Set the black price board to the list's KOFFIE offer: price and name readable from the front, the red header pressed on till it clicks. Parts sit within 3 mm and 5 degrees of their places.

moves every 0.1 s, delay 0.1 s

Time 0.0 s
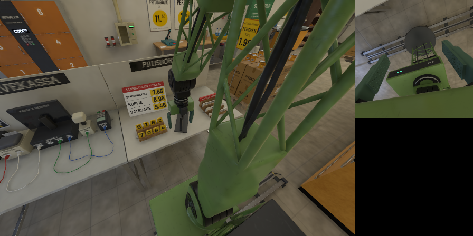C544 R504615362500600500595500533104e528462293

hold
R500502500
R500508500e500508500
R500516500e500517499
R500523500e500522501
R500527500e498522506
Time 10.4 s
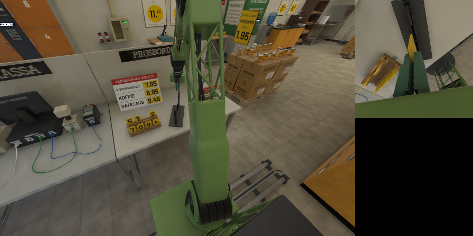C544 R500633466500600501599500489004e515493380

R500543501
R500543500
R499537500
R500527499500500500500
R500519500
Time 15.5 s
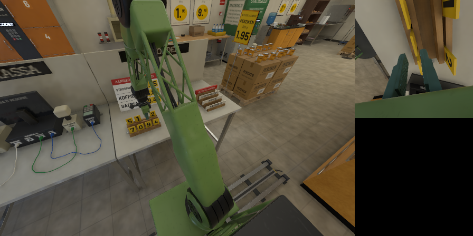C544 R442662417500600500455500589024e473498370

R500526500
R500523501500500501500
R500519500
R500514500
R500513499
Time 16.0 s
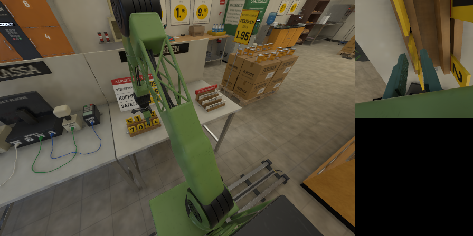C544 R442673417499600500455500589024e469504377

R500508500
hold
hold
R500500500500500500476
hold
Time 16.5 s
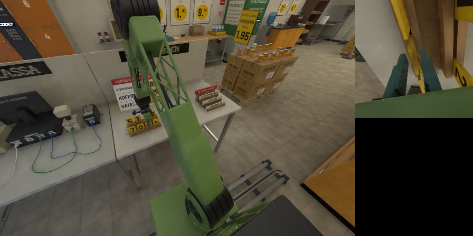C544 R442675417499600500455500589024e467506379

hold
hold
hold
hold
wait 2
R500490500
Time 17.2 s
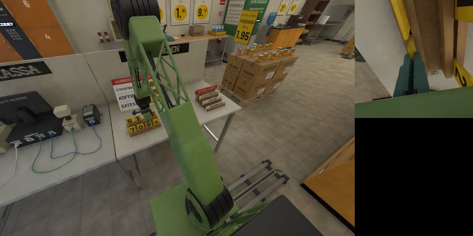C544 R442675417499600500455500589004e467506379

R500479500500501500500
R500465499500506500500
R500458500500512500500
R500452500500521500500
R501451501500529500500
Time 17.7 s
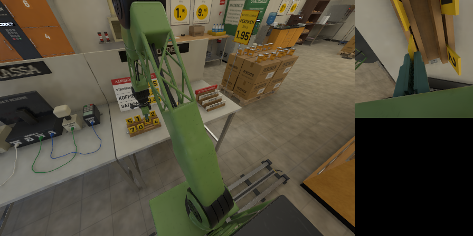C544 R442657417499600501472499596004e475495367

R503452502499533500500
R507453504499534500500
R515458509500534500500
R524464514500534500500
R533474520500534500500
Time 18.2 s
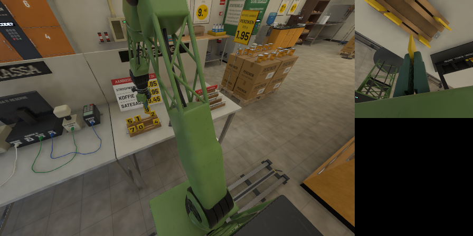C544 R448633421499600501534500594004e488484355

R539484522500533500500
R541493524500533500500
R542498524500534499500
R542500525500534499500
R542500524500533500500
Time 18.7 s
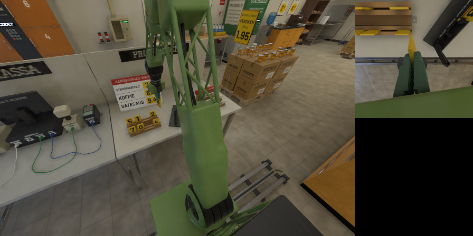C544 R468629432500600500579500561004e498482357

R542500524500533500500
R542501524500533500500
R542501525500533500500
R540500523500530499500
R533499518500520499500
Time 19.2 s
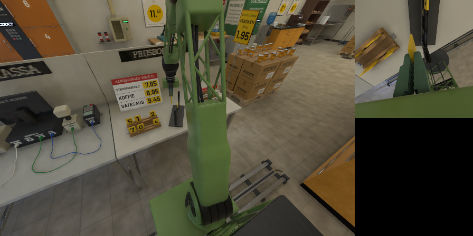C544 R492629446499600500600501498004e511485366

R523500514501510500500
R513500507501504500500
R504500502
R500500500
hold
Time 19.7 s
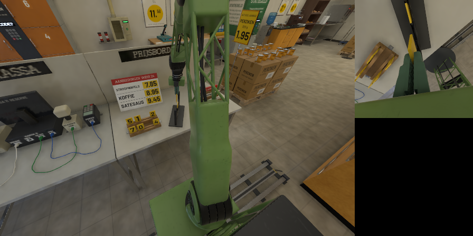C544 R499629450500600501599500489004e515485368

hold
R500510500
R500522500
R500536500
R500542500
R500543500
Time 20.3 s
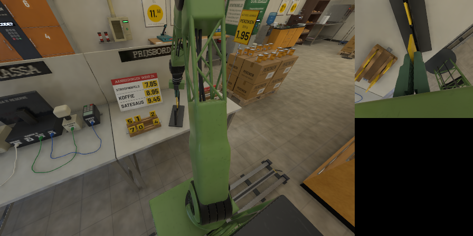C544 R499640450500600501599500489004e513491377

R499538500
R500527500
R500518500
R500513500
R500514500
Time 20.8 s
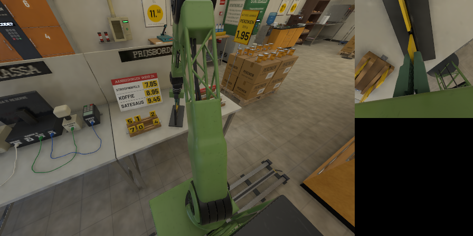C544 R499655450500600501599500489004e511497385

R500518500
R500521500
R500521500
R500519500
R500511500
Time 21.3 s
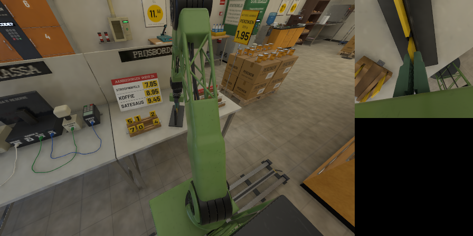C544 R499665450500600501599500489004e510502392

hold
hold
hold
R500501500500500500518
hold
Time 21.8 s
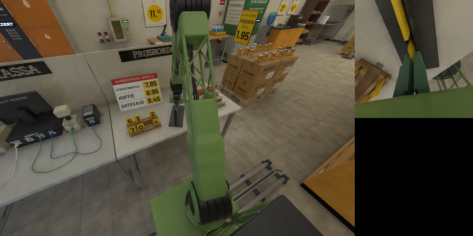C544 R499668450500600501599500489004e510504393

hold
hold
hold
hold
hold
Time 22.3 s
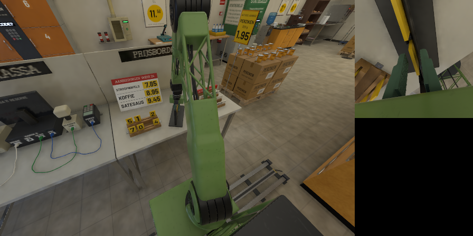C544 R499668450500600501599500489024e510504393

hold
R500489500
R500477500
R499463499500497500500
R497455499500493500500
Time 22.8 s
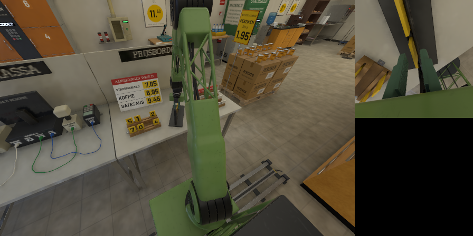C544 R499661450500600501599500490024e510501390

R487453496500484500500
R475458492500474500500
R461474489499470499500
R453487486500469499500
R449496485500469500500
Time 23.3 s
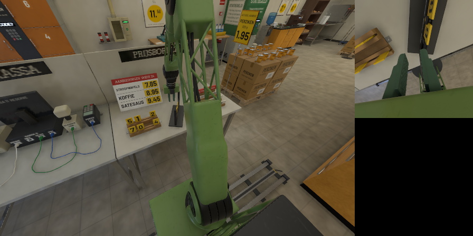C544 R486641446500600500596500529024e507490374

R448498484500469500500
R448500484500469500500
R448501484499468500500
R449500484499468501500
R448500484500469501500
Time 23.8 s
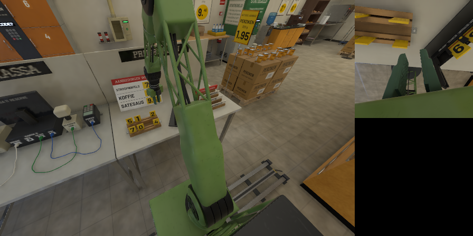C544 R458641438500600500563499578024e492490369

R448501483500469500500
R448501484500469500500
R448502485500469500500
R449502484500469501500
R448505484500469501500
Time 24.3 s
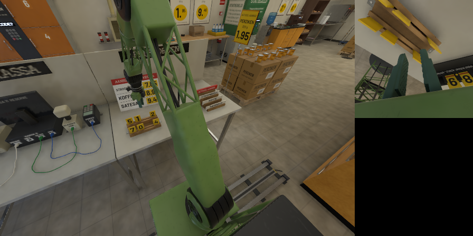C544 R428641428500600501503499600024e473493363

R450510484499469500500
R453517486499471500500
R460522487500475501500
R474523492500484501500
R487521496500492500500
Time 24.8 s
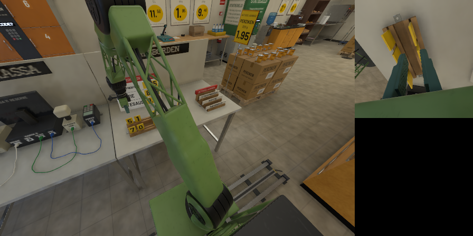C544 R406650421500600500457500590024e458501364

R496513499
R499505499
hold
hold
hold
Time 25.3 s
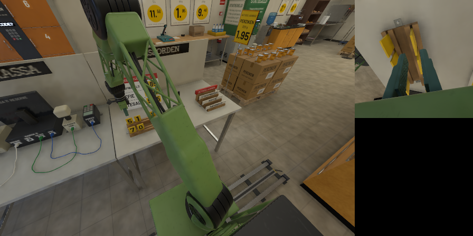C544 R404654421500600500455500589024e455503365

hold
R500511500
R500523500
R500529500
R500527500
R500523500
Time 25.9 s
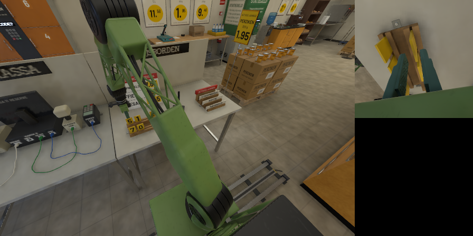C544 R404662420500600500455500589024e452507368

R500520500
R500511500
hold
hold
R500500500500500500476
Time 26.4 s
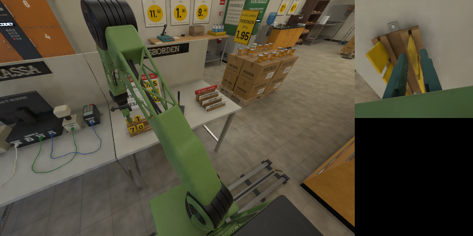C544 R404670421500600500455500589024e449512372

hold
hold
hold
hold
hold
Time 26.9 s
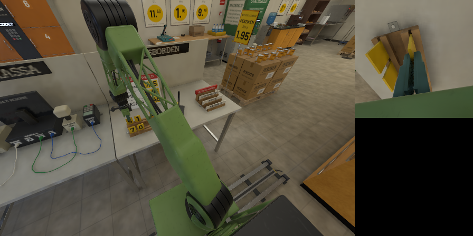C544 R404670421500600500455500589004e449512372

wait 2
R500490500
R500478500
R501464499500504501500
R501456500500509500500
R502449500500518500500
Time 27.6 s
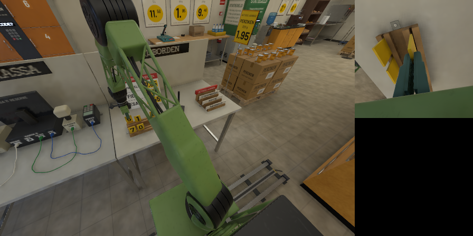C544 R404661421500600500457500590004e453507368

R503447501500526500500
R514449502500530500500
R526455504499531500500
R538466506499531500500
R547479508500531500500
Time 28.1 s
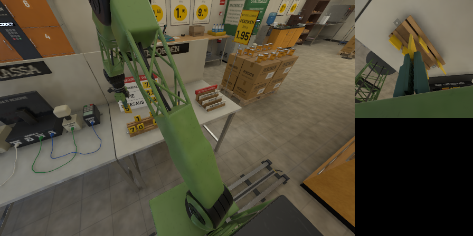C544 R412633422499600500508500600004e470491356

R552490509500531499500
R554496509500530499500
R555500509499530499500
R555500509500531500500
R555500510500531500500
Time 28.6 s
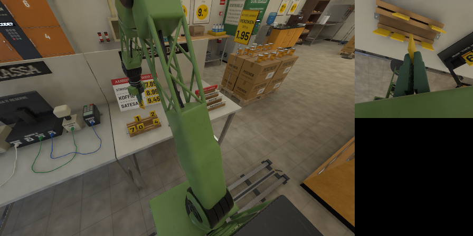C544 R438629426500600500556500583004e484486356

R555500509500531499500
R554500509500531499500
R554499509500530500500
R555500509500530500500
R555501509500530499500
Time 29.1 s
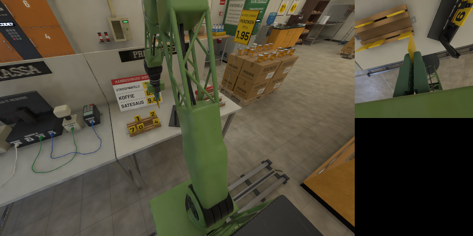C544 R470629432499600500594501533004e502482358

R553500509500529499500
R549500508500526499500
R540500506500517500500
R528499504500508500500
R514499503
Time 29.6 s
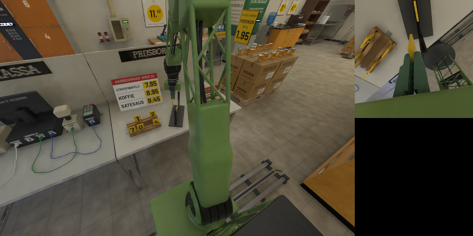C544 R495629436499600500599501490004e514481359

hold
hold
R500500500
hold
hold
R500510500
